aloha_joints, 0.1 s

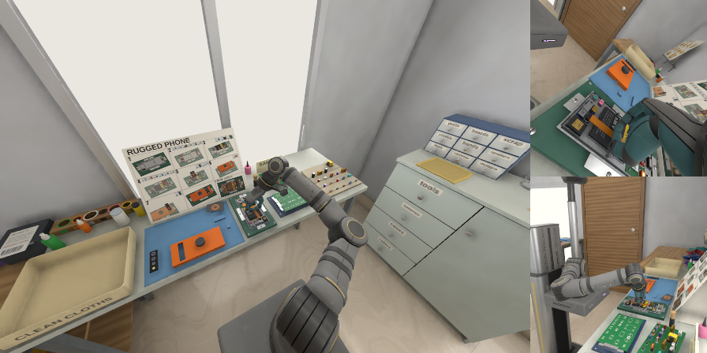R joints 72 94 108 94 -61 89 -58, 459 -58 875, 0 0 -100, 11 99 0, 0, tips 14 34 90, 16 42 91, 6 38 53. Torso joints 457. Base. Camera 16 119 1440, 69 -35 -63, -46 -89 0
[1.254, 1.648, 1.882, 1.638, -1.064, 1.561, -1.008, 0.00, 0.014, 0.034, 0.090, 0.016, 0.042, 0.091, 0.006, 0.038, 0.053, 0.457, 0.000, 0.000, 0.000]

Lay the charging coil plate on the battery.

[1.246, 1.636, 1.882, 1.648, -1.073, 1.523, -0.948, 0.00, 0.014, 0.027, 0.091, 0.015, 0.051, 0.092, 0.005, 0.037, 0.057, 0.457, 0.000, 0.000, 0.000]
